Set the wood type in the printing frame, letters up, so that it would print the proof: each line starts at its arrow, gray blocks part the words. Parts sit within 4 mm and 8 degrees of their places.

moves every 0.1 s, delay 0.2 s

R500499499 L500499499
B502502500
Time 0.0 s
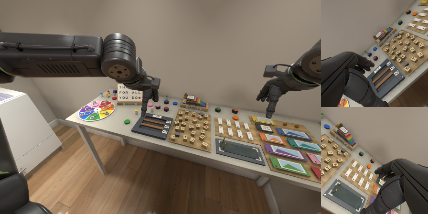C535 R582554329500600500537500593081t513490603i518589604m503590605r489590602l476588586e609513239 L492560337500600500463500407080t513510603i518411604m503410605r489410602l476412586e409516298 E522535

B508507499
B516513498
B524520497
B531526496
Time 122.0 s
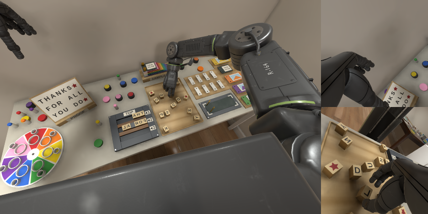C561 R517635348500600500477500403032t512517604i520562605m505561605r492534555l482532549e563555325 L415549324500600500522500402080t513510603i518411604m503410605r489410602l476412586e380516237 E487561

R500501497
R500503496
R500505496
R501506498
R501506499
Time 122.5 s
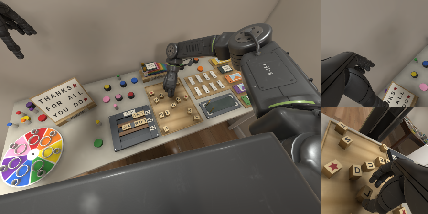C561 R516636347500600500477500403032t512517604i520562605m505561605r492534555l482532549e563555325 L415549324500600500522500402080t513510603i518411604m503410605r489410602l476412586e380516237 E487561

R501506499
R500506499
hold
R501501499
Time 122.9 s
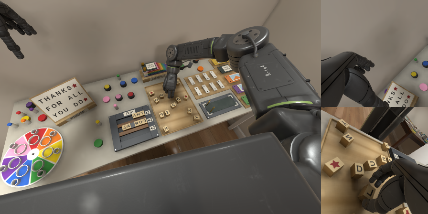C561 R516639347500600500477500403032t512517604i520562605m505561605r492534555l482532549e562557325 L415549324500600500522500402080t513510603i518411604m503410605r489410602l476412586e380516237 E487561

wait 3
R501500499t500503500i500497500m501498500
R500501499t500505500i500495500m501495500
Ri500495500
R500499499t500504500i500495500m500495500
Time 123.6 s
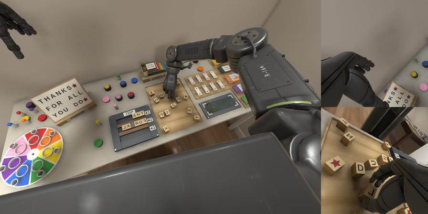C561 R516639347500600500477500403031t512517604i520561605m505561605r492534555l482532549e562557325 L415549324500600500522500402080t513510603i518411604m503410605r489410602l476412586e380516237 E487561

R501493499t500501500i500499500m499500500
R501485499t501506499i500497499m499498499r500500499l500501500
R501475499t501511497i499496498m500497498r500500497l501501498e505484501
R500468498500501500500t501512497i499495498m500495498e506479501
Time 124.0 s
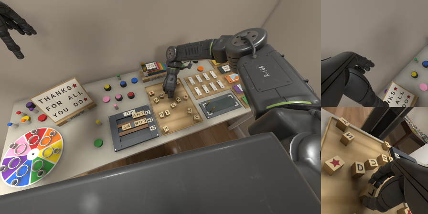C561 R516639347500600500477500403024t513520605i520557606m505557605r492534555l482532549e562557325 L415549324500600500522500402080t513510603i518411604m503410605r489410602l476412586e380516237 E487561

R496467495500506500500t501512497i499494499m500494499
R491471492500511500500r500500498l500500498
R484481485501520500500r500500498
R477490480502528499500r500500498l500500498
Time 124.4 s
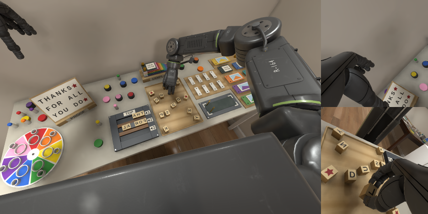C561 R516629346500600500475501403022t513522604i520557605m505557605r492534553l482533548e565550325 L415549324500600500522500402080t513510603i518411604m503410605r489410602l476412586e380516237 E487561

R470497474504535498500
R466499471506540496500t500511497m500495498r500500498l500501498
R463499469507542494500e504485498
R462499469507543492500e490482501
